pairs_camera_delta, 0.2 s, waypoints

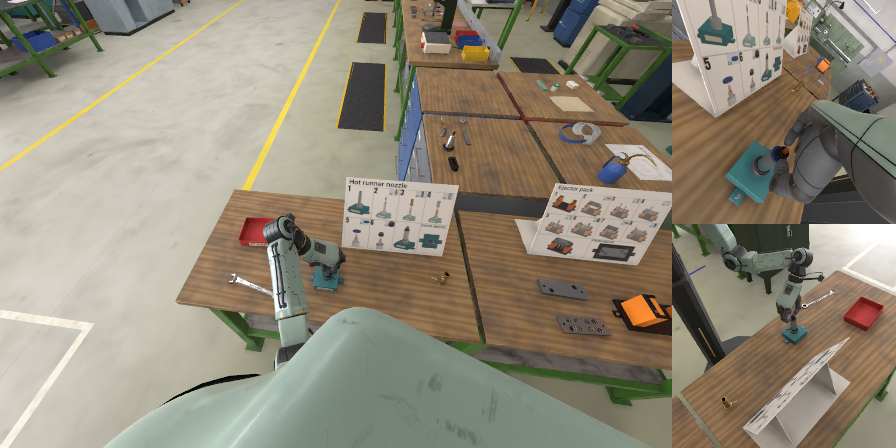R -34 147 904, 0 62 79, 100 1 0, 15, tips 22 32 129, 23 80 130, 8 52 90, -13 48 80. Base. Head -62 52. Camera 926, 0 -62 -79

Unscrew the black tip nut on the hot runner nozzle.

position x=+0 y=+1 z=+2 rotation rx=+0.0 ry=+0.1 rz=+0.2 grip=-7 thumb thumb_x=+0 thumb_y=+5 thumb_z=+0 index index_x=+0 index_y=-5 index_z=+0 middle middle_x=+0 middle_y=+0 middle_z=-1 ring ring_x=+0 ring_y=+0 ring_z=+0 | base forward=+0 left=+0 turn_left=+0.0 | head pan=+0.4 tilt=+0.0
